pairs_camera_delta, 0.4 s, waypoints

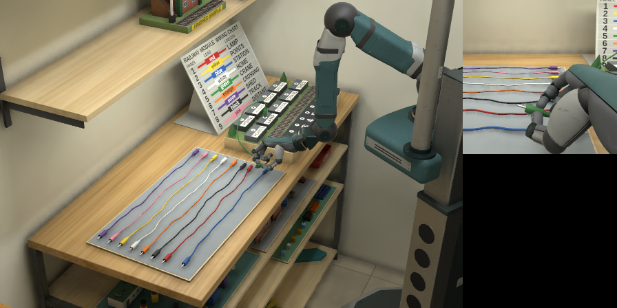R 86 42 2277, -55 83 3, -69 -47 55, 1, tips 18 34 106, 19 56 108, 6 44 66. Base. Camera 2102, 0 -85 -52

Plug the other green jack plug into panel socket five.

position x=+44 y=-94 z=+45 rotation rx=+26.3 ry=-2.3 rz=-7.3 grip=-1 thumb thumb_x=+0 thumb_y=+5 thumb_z=-2 index index_x=+1 index_y=-5 index_z=-3 middle middle_x=+0 middle_y=+1 middle_z=-2 | base forward=+0 left=+0 turn_left=+0.0
